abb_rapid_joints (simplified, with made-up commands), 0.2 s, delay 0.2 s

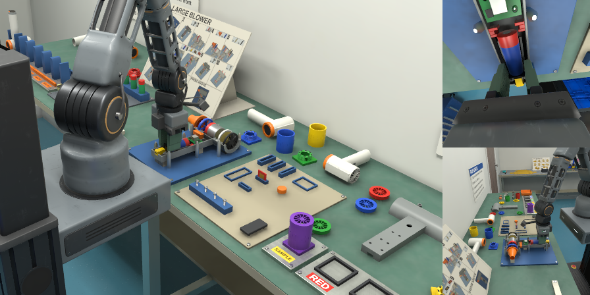R joints -22 30 129 0 21 27, 376 125 59, 0 0 -100, -10 -99 0, 29. Torso joints 538. Base. Camera -519 -899 787, 64 60 -48, 70 -72 4
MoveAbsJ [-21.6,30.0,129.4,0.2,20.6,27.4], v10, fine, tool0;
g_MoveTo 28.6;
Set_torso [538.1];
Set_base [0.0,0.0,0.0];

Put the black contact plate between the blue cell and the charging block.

MoveAbsJ [-21.4,30.3,129.2,1.4,20.7,26.0], v30, fine, tool0;
g_MoveTo 43.6;
